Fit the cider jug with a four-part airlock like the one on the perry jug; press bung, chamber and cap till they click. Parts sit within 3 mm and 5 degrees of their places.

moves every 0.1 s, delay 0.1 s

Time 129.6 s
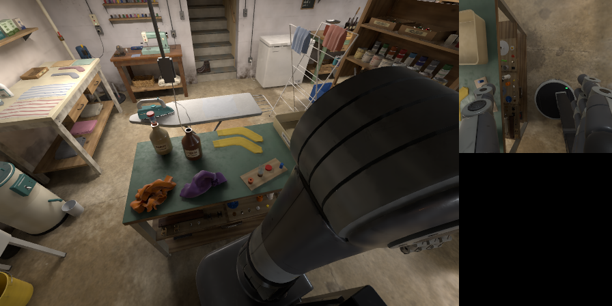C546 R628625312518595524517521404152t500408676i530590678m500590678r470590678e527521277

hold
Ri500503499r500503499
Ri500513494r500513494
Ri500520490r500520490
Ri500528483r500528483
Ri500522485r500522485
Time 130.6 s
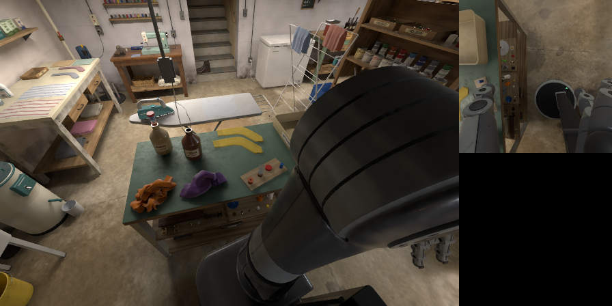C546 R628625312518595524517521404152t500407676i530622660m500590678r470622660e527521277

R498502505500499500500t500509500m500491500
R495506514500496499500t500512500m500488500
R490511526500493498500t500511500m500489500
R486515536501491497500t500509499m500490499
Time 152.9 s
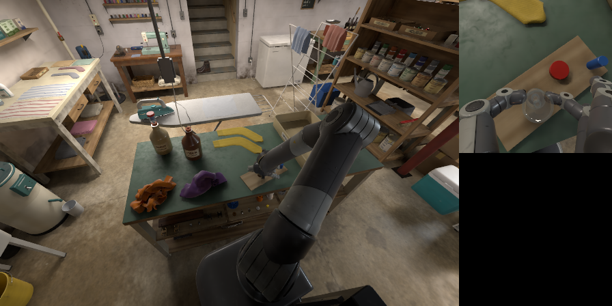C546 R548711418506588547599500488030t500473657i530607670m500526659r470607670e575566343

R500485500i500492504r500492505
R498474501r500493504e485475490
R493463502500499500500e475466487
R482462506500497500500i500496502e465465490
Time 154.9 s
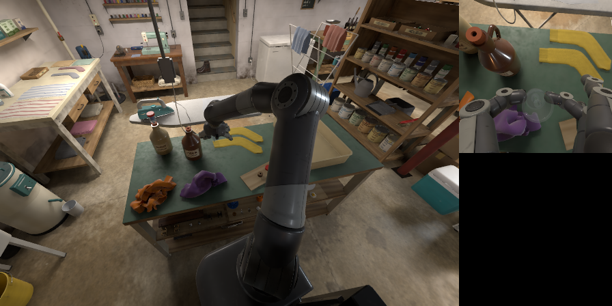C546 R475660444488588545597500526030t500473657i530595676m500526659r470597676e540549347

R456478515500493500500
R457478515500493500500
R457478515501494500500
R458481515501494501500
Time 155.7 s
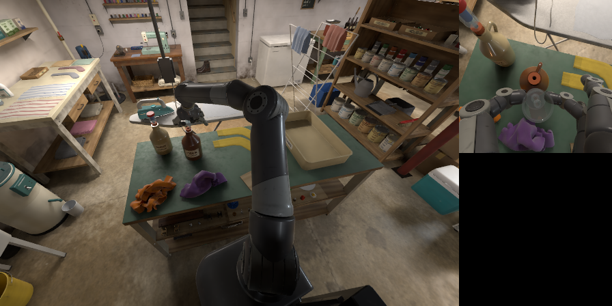C546 R441646455480589542591500542030t500473657i530595676m500526659r470597676e525562359

R500505500
R501501500501500501500
hold
hold
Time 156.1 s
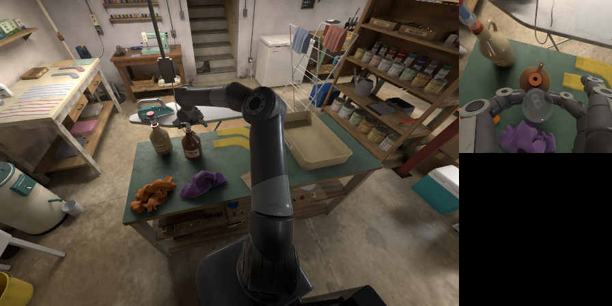C546 R441650456479588543590500543030t500473657i530595676m500526659r470597676e524564361

R496501507500500499500
R492502515
R489503520499500499500
R490503520500500498500
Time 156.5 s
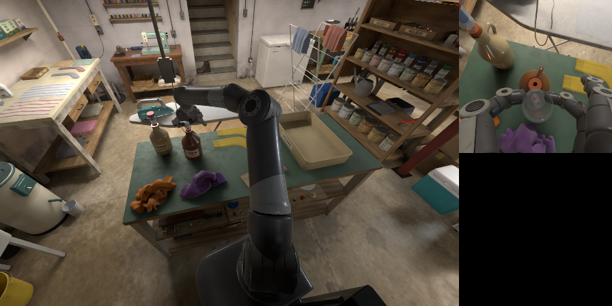C546 R438650460480588542590500543030t500473657i530595676m500526659r470597676e522567363

R492506514
R496509507
R499509502
R500508500
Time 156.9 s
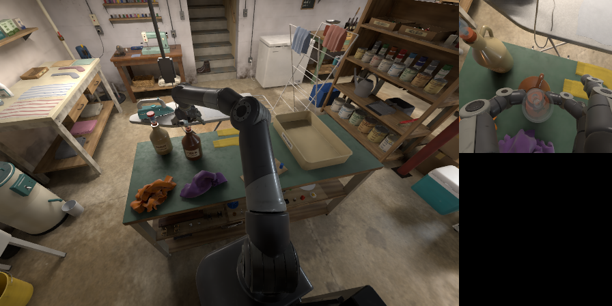C546 R436654466482589542590498543030t500473657i530595676m500526659r470597676e516574366

R500505499500500500500
hold
R500500500
hold
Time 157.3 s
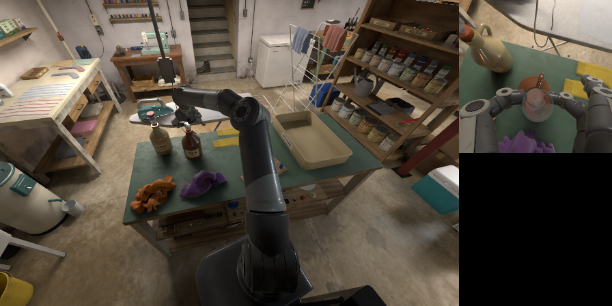C546 R436655465482589542590498543030t500473657i530595676m500526659r470597676e516574367

hold
R500503500
R500506500
R500508500
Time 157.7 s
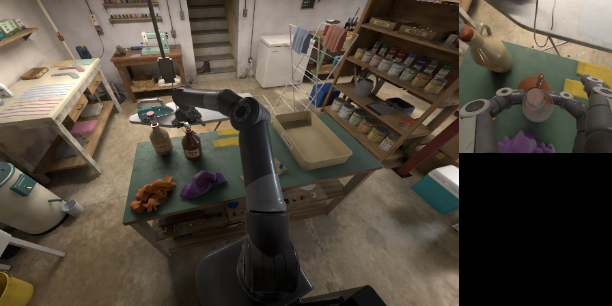C546 R436656465482589542590498543030t500473657i530595676m500526659r470597676e516575367

R500507500
R500507500
R500507500
R499509501
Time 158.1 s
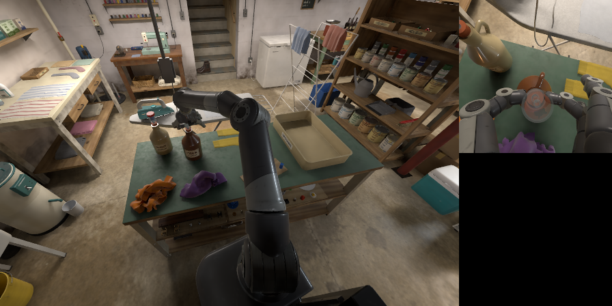C546 R435658466481589542590498543030t500473657i530595676m500526659r470597676e515576367

R499510501
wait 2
R500509500
R500510500
R500511500
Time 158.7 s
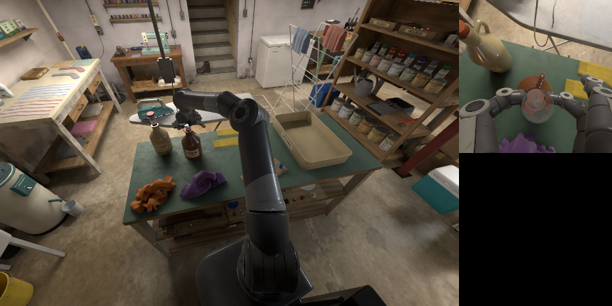C546 R435659466481588543590498543030t500473656i530595676m500526658r470597676e515576368

R500511500
R500511500
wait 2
R500507500
R500503500
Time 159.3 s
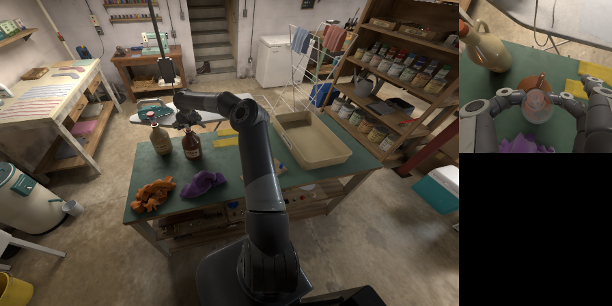C546 R435659466481588543590498543030t500473656i530595676m500526658r470597676e515576368

R500500500
R500498500
R499497500
R499498500
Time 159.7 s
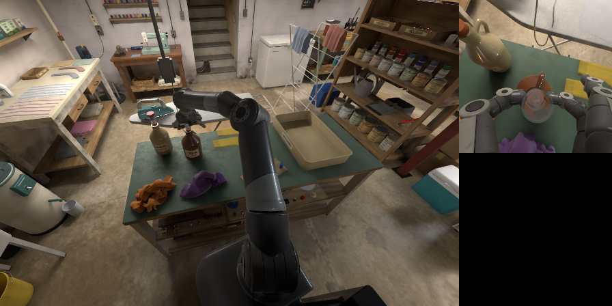C546 R436659465482589542590498543030t500473657i530595676m500526659r470597676e516576367

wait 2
Rt500509496m500484493
Rt500500499m500499500
Rt500498500m500501500
Rt500497500m500501500
R500499500t500497500m500502500
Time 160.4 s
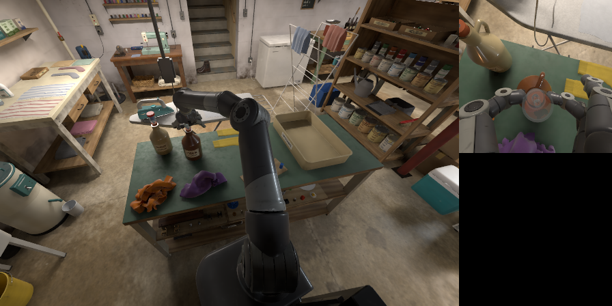C546 R435659465482589542590498543034t500471657i530595676m500528660r470597676e515576367

Rt500493502i500508496m500505500r500508496
Rt500494501i500517491m500506500r500516491
Ri500518489r500520487
Ri500515490m500502500r500516488
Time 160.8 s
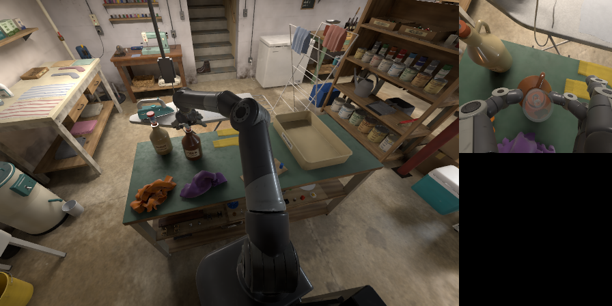C546 R435658465482589542590498543045t500465658i530607671m500533660r470608670e516576367

Ri500511492r500510492
Ri500511491r500508493
Rr500508493
Rr500505496
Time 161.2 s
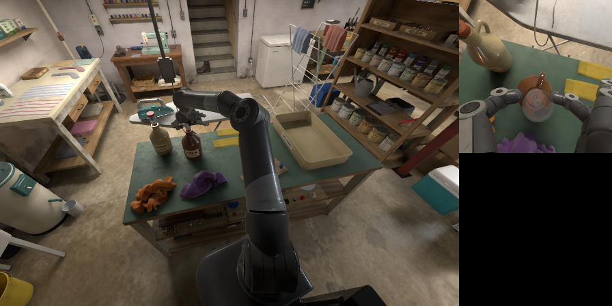C546 R436659465482589542590498543047t500464658i530621661m500535660r470618663e516576367

Ri500505496r500505496
Ri500503497r500505496
R502497496i500505496r500503497
R505491489i500502498
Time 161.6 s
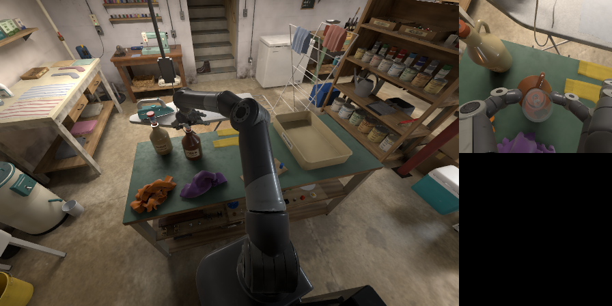C546 R436659465482589542590498543047t500464658i530623659m500535660r470623659e516576367

R512485481
R520481473
R530485471500503500500
R540495475499508500500
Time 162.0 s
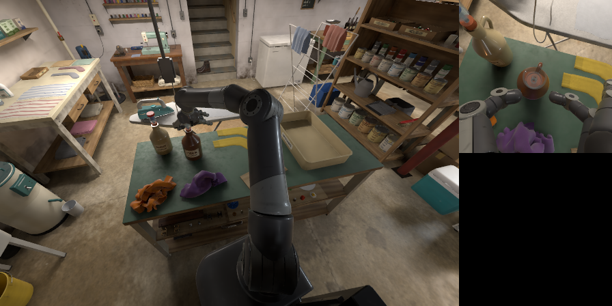C546 R442652456482588543591498542047t500464658i530625657m500535660r470624657e522566362

R546506482499510500500
R548514489499511500500
R549518492499511500500
R548519493500510500500
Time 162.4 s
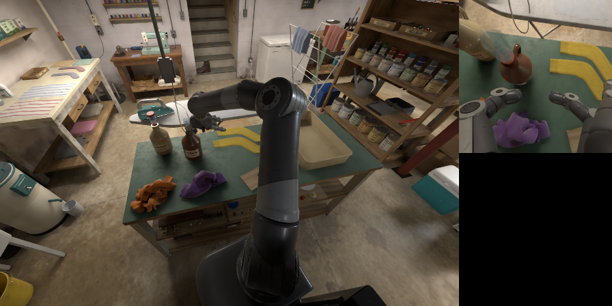C546 R462655449488588545596499527047t500464658i530625657m500535660r470625657e532554353

R548519494500510500500
R548518493499511499500
R548518493500511499500
R547518493500510500500
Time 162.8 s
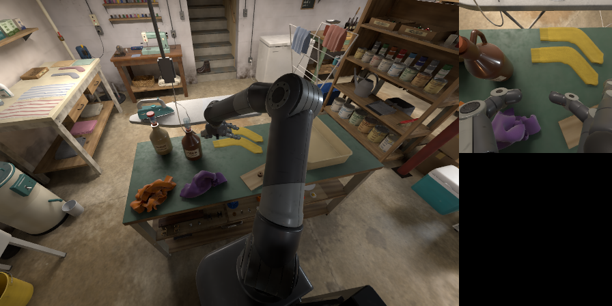C546 R484664446496588547599499511047t500464658i530625657m500535660r470625657e537550348

R547519493500510500500
R548519493500511500500
R547519493500511500500
R547518493500510499500
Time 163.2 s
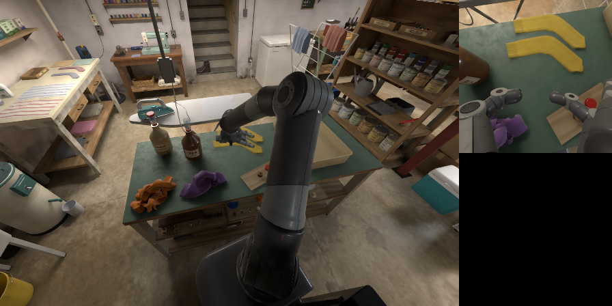C546 R503671443502588547600499497047t500464658i530625657m500535660r470625657e540547344

R548518494500510499500
R548518493500511500500
R548518493500511500500
R548518493500510500500
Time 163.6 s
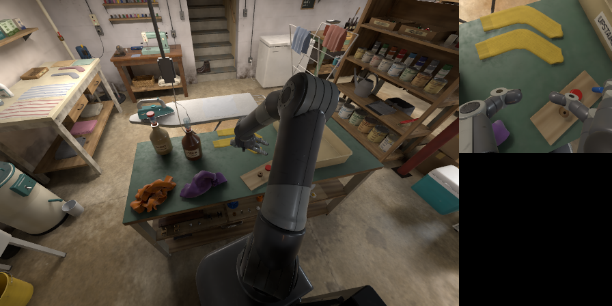C546 R527680440510588546598499479047t500464658i530625657m500535660r470625657e543547344

R547519494500510500500e509506503
R547519494501511499500e509508505
R547518494501511499500e510508505
R548518493500511500500
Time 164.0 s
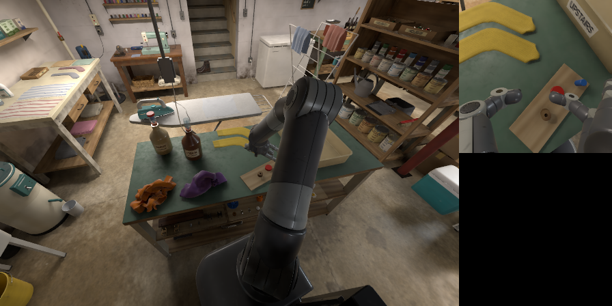C546 R548688437518588545593499464047t500464658i530625657m500535660r470625657e547550345

R548518493500510500500
R548518493500510500500
R546517494501510500500
R543516495501510499500
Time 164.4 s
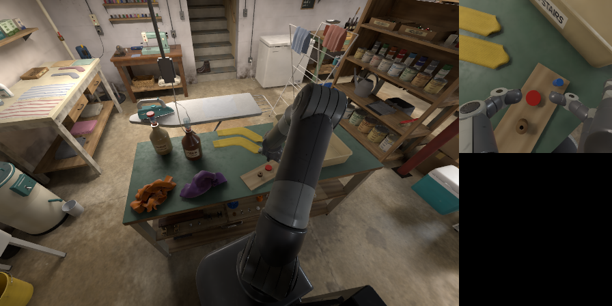C546 R567696434523588541587500451047t500464658i530625657m500535660r470625657e553555348

R537514495500509499500
R526510497500506500500e512509502
R515505498500503500500
hold
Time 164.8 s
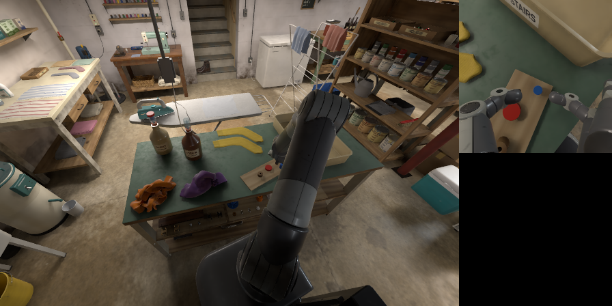C546 R582702432528588539581500441047t500464658i530625657m500535660r470625657e558560349

R500500500
hold
hold
R502505502t500504500m500495500
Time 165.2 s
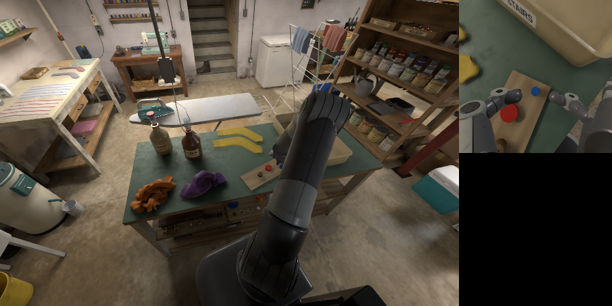C546 R584702432529588539580500440047t500464658i530625657m500535660r470625657e559560350

R503512503
R503518504m500495500
R503520503m500499500
R502517502t500504499i500498502m500496499r500498502
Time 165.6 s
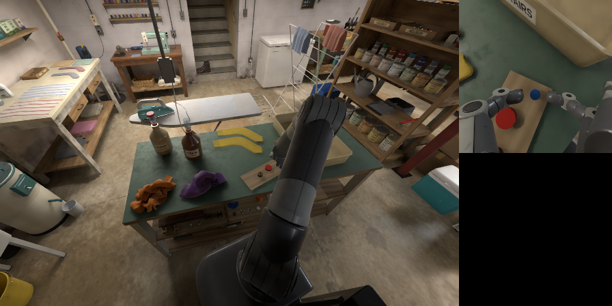C546 R585708433529588538580500440039t500467658i530625657m500530660r470625657e559564352

R500512500t500502500i500501500m500499500r500501500
R500506500t500503499i500498502m500495499r500498502
Rt500499500i500500499m500500501r500500499
Rt500501500
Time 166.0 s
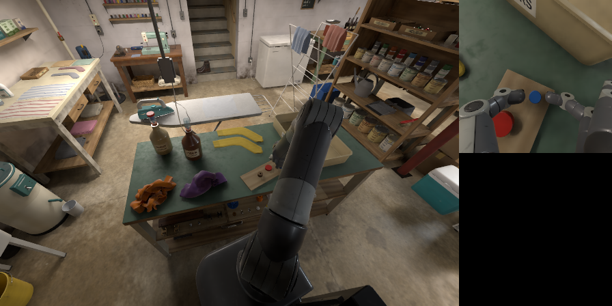C546 R586713433529588538580500440034t500470658i530624658m500527659r470623658e561568355

Rt500500501i500503497r500503497
Rt500504500i500504497m500496500r500504496
Rt500511500m500489500
Rt500502499m500497499r500503497
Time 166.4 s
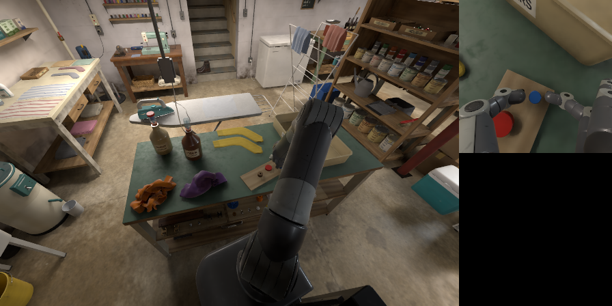C546 R586713433529588539580500440031t500471658i530623659m500526660r470621661e561568355

Rt500501500m500498500r500504496
Rt500502500m500496500
Rt500503500m500496500
Rt500504500m500496500
Rt500500499m500499500
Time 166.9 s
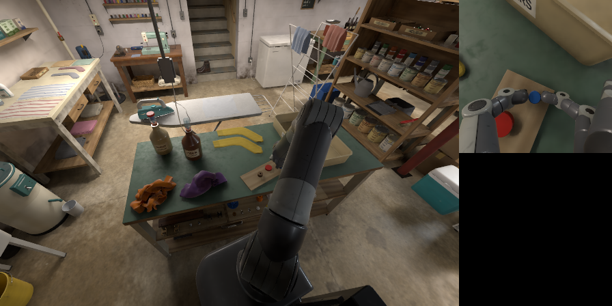C546 R586713433529588539580500440021t500475658i530625657m500520660r470619662e561568355

Rt500502499i500498502m500496498r500504496
Rt500503498i500494505m500493497r500501500
Rt500505498i500493506m500491496r500496503
Ri500493506r500493505
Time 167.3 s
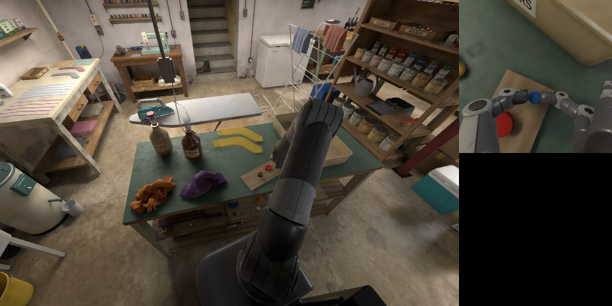C546 R586713433529588539580500440018t500477658i530623659m500518660r470619662e561568355

Rt500506498i500492506r500492506
Ri500492506m500492497r500492505
Ri500492506r500492505
R500498500i500492505r500492505
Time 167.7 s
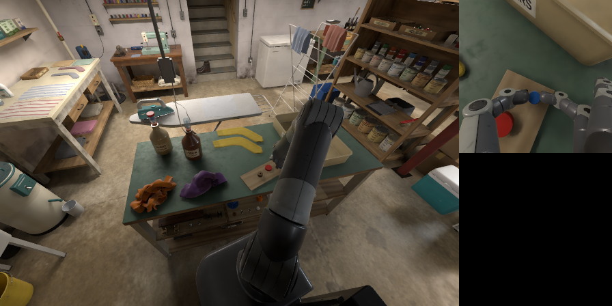C546 R586713433529588539580500440017t500477658i530613666m500517660r470611668e561568355

R500489500i500494504m500491496r500492505
R497479500i500498501r500493504
R484472502500497500500i500497502e490479490
R469469504500494500500e488477488
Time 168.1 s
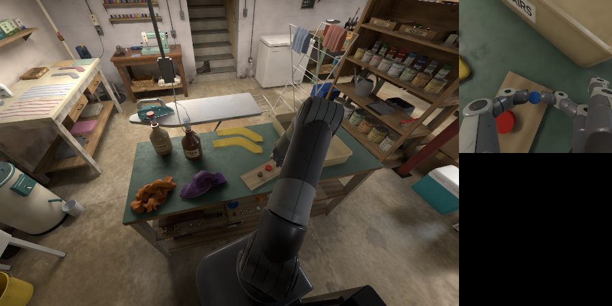C546 R585708433529588539580500440017t500477658i530606671m500517660r470601674e559565353

R460470506500491500500r500498501
R454474507499490500500
R452476507499490500500i500501499r500498501
R452476507500490500500
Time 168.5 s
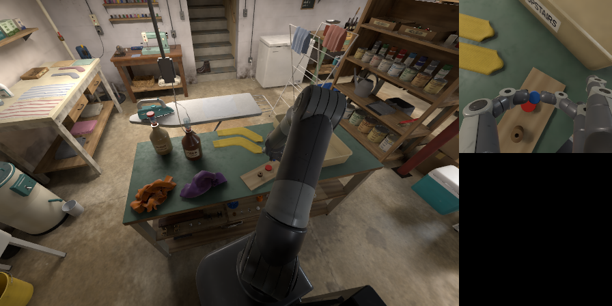C546 R569695436524588542587500450017t500477658i530603673m500517660r470599675e553555348

R453475507500490500500i500500499
R453475507500490500500i500498501r500499500
R452475508500489500500i500496502
R452475508500489501500i500495503r500499500
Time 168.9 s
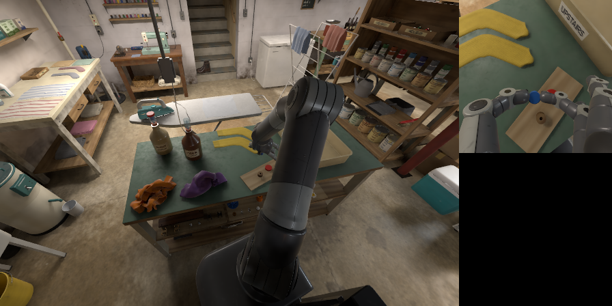C546 R548684439518587545593499464017t500477658i530603673m500517660r470597676e546549344

R453475508500490501500i500496502r500498501
R454475508500490500500
R452475508500490500500e499498497
R452476507499490501500i500498500e500500499
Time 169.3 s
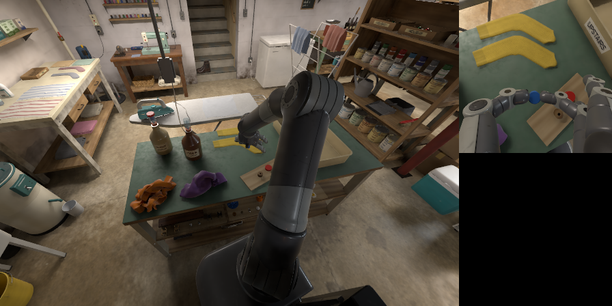C546 R526673443510587548598499480017t500477658i530598675m500517660r470595676e543545342

R454476507499490501500e497500500
R453475508500489500500i500498501e496500502
R452475508500489500500
R453476508500490500500
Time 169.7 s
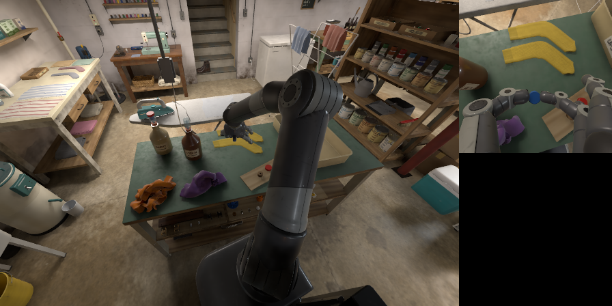C546 R508663446504588548600500493017t500477658i530596675m500517660r470595677e542545341

R453476508500490501500
R452475508500490501500
R453474508500490500500
R453475508500489500500
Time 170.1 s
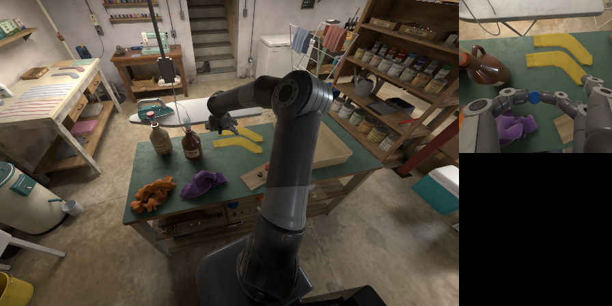C546 R484651450495588548599500511017t500477658i530596676m500517660r470595677e539547344

R452475508501489501500
R453475508501490501500
R453475508500490500500
R452476508500490500500
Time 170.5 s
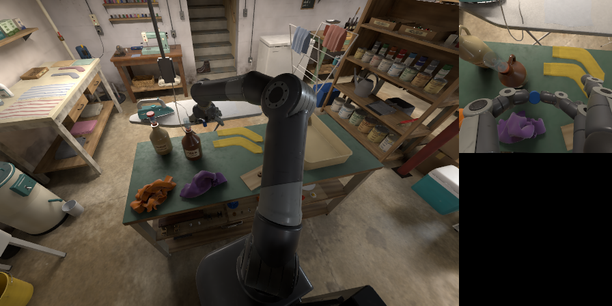C546 R465641453488588547597500525017t500477658i530596676m500517660r470595677e533551349

R454481508500490500500
R459489506501491500500
R474503504501494501500
R490513502
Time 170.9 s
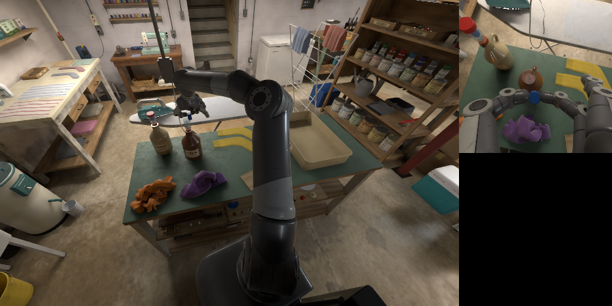C546 R443632456481588544591499541017t500477658i530596676m500517660r470595677e524558356

R500511501
hold
hold
hold
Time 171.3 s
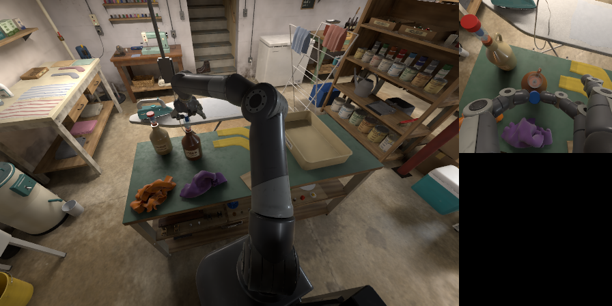C546 R440636457480588544590500543017t500477658i530596676m500517660r470595677e523560358

R497501508
R494502516499500499500
R492504519
R492505517
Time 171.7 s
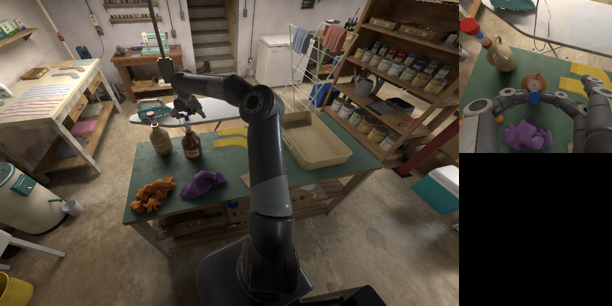C546 R439636460480588543591500543017t500477658i530596676m500517660r470595677e521563360

R496507510
R499509504
R500510501
R500510500
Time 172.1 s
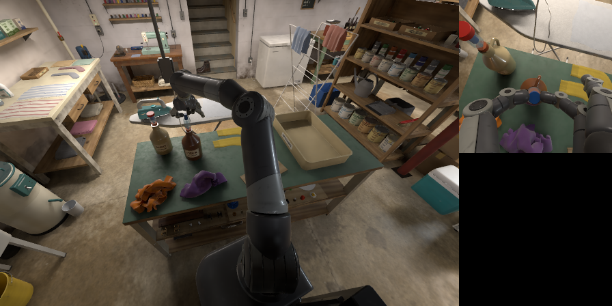C546 R437639465480588543590500543017t500477658i530596676m500517660r470595677e517568363

R500511499
R500510499
R500505500
hold
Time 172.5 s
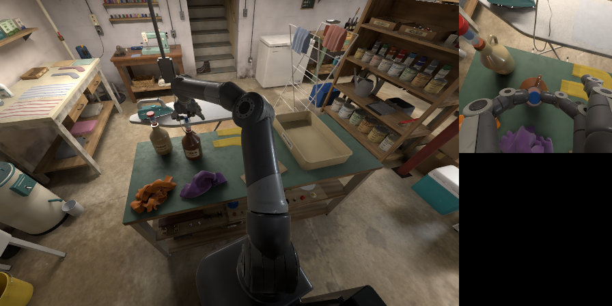C546 R437644465480588543590499543017t500477658i530596676m500517660r470595677e517569364

hold
Rt500504498i500499500m500493497
Rt500501499i500499500m500498499
Rt500499500i500501500m500501500
Rt500498500i500501500m500502500
Rt500497500m500503500
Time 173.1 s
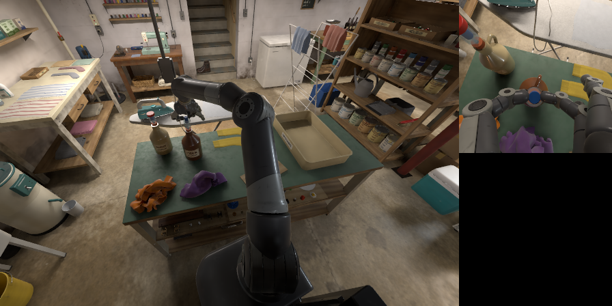C546 R437644465480588543590499543018t500477658i530595676m500518660r470595677e517569364

Rt500496500m500504500
Rt500496500
hold
hold
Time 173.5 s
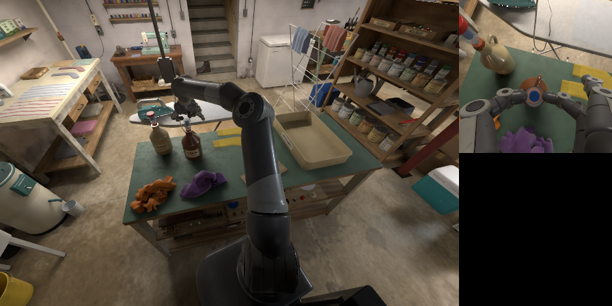C546 R437644465480588543590499543026t500473658i530596676m500522660r470595677e517569364

hold
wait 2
R504493493t500493500i500513493m500508499r500513493
R509487486500501500500t500490501i500517490m500511499r500517491
R522489481500502500500t500493501i500516490m500510500r500517490
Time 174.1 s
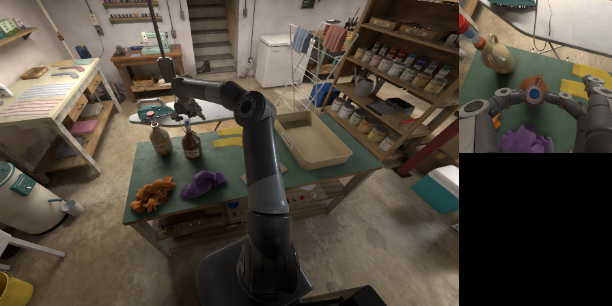C546 R438642463480588543591499542034t500469658i530602673m500526660r470601674e519568363

R535500479499504500500t500496500i500514490r500515489
R543513483498506500500i500513490r500511491
R546522487498507500500i500510492r500511491
R547526488498507500500i500506495
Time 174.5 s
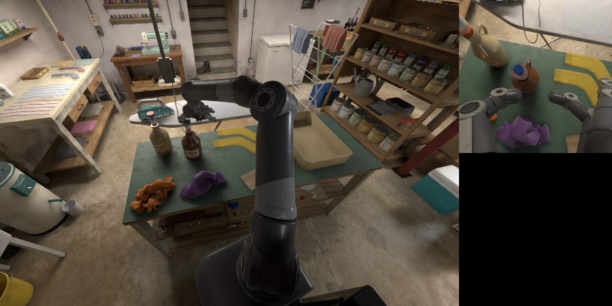C546 R453644455483588544593500536047t500464658i530620661m500534660r470619662e529558356

R547526488498507499500i500503497
R547526489498507499500
R546526489498507500500
R547526489498507500500
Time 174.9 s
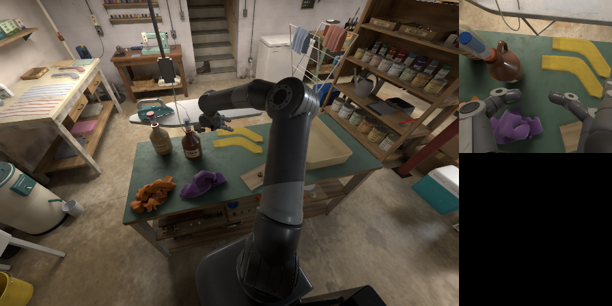C546 R474656450489589544597500525047t500464658i530624657m500534660r470624657e538553351

R546526489498507500500
R546526489498507499500
R546525489499507499500
R546525489499507500500
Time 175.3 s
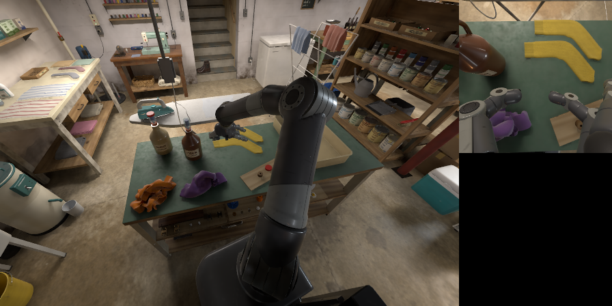C546 R494667445493590543599500515047t500464658i530624657m500534660r470624657e545552347

R547526488499507500500
R547526489498507500500
R546526489498507499500
R546526489499507499500
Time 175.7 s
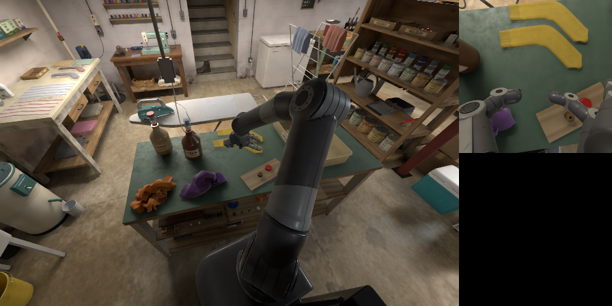C546 R515679440497591541600501504047t500464658i530624657m500534660r470624657e551551345

R546526489499507500500
R546526488499507500500
R546525489499507500500
R546525489498507500500
